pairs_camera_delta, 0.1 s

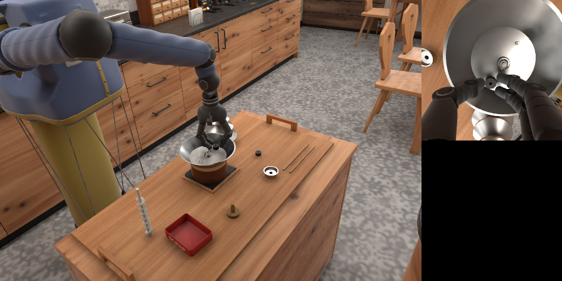R 16 10 1295, 9 83 55, -98 -3 19, 22, tips 0 -26 177, 15 19 178, -15 18 177. Base. Camera 863, -8 -83 -55

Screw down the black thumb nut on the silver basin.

position x=+1 y=-1 z=+0 rotation rx=-1.9 ry=-20.3 rz=-13.5 grip=-1 thumb thumb_x=+0 thumb_y=+1 thumb_z=-1 index index_x=+0 index_y=+0 index_z=+0 middle middle_x=+0 middle_y=+0 middle_z=+0 | base forward=+0 left=+0 turn_left=+0.0
